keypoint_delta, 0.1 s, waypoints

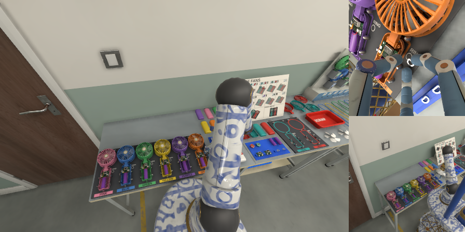R 194 703 377, -55 83 -8, 82 56 13, 17, tips 0 -17 147, 14 8 147, -14 8 147. Base. Camera 730, 0 73 69, 100 0 0

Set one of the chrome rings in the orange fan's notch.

R500501500504502501496497500t500502500i498499500m502499500 B500500500
